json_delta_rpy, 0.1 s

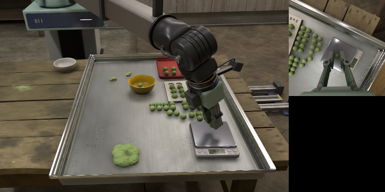R 808 534 59, -16 32 -93, 89 45 0, 16. Camera 1375 341 494, -85 3 -53, 4 100 -2

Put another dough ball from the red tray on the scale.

{"arm": {"position": {"x": 0.3, "y": -0.6, "z": -1.6}, "rotation": {"roll": 0.0, "pitch": 0.3, "yaw": -0.1}, "grip": 0.14}}
